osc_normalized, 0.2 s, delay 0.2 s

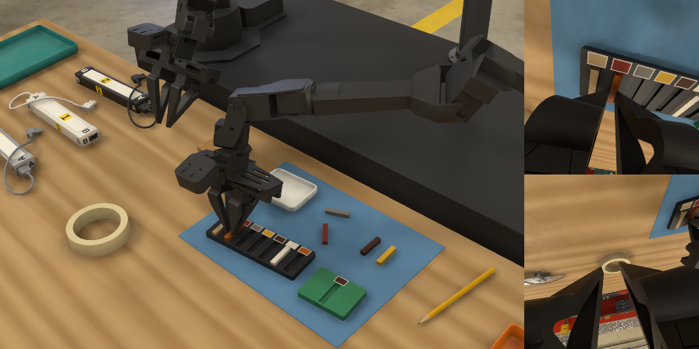R 398 -202 125, 58 9 -81, -12 99 2, 20. L 439 -12 25, 29 4 -96, -12 99 1, 7. Camera 952 643 790, -52 -58 -63, -70 71 -7

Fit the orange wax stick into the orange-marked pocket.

[0.000, 0.000, 0.000, 0.000, 0.000, 0.000, 0.40, -0.028, 0.179, 0.095, 0.010, 0.011, 0.008, 0.84]
